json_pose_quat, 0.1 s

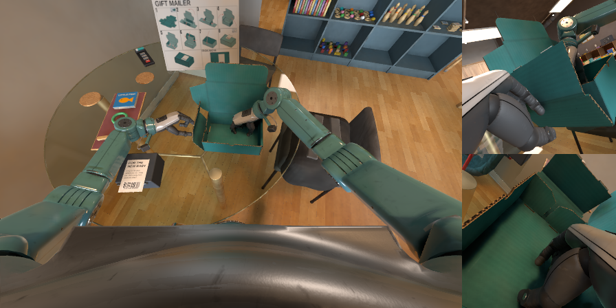R 541 -45 17, 1 0 -100, 19 98 0, 28, tips 15 16 124, 16 74 125, 6 43 72. L 532 162 50, 8 -67 -74, -53 60 -60, 13, tips 15 -28 124, 15 -68 126, 6 -44 73. Base. Head 0 62. Camera 142 0 564, 47 0 -88, 0 -100 0
{"right": {"position": [0.541, -0.045, 0.017], "rotation": [0.004, 0.098, 0.995, -0.001], "gripper": 0.028, "thumb": [0.015, 0.016, 0.124], "index": [0.016, 0.074, 0.125], "middle": [0.006, 0.043, 0.072]}, "left": {"position": [0.532, 0.162, 0.050], "rotation": [0.064, 0.273, -0.892, 0.355], "gripper": 0.013, "thumb": [0.015, -0.028, 0.124], "index": [0.015, -0.068, 0.126], "middle": [0.006, -0.044, 0.073]}, "base": [0.000, 0.000, 0.000], "head": [-0.001, 1.080]}

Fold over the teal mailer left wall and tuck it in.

{"right": {"position": [0.539, -0.047, 0.003], "rotation": [0.002, 0.099, 0.995, 0.001], "gripper": 0.027, "thumb": [0.015, 0.018, 0.124], "index": [0.015, 0.076, 0.125]}, "left": {"position": [0.534, 0.153, 0.060], "rotation": [0.019, 0.208, -0.902, 0.378], "gripper": 0.019, "thumb": [0.015, -0.026, 0.124], "index": [0.015, -0.074, 0.126], "middle": [0.006, -0.043, 0.074]}}
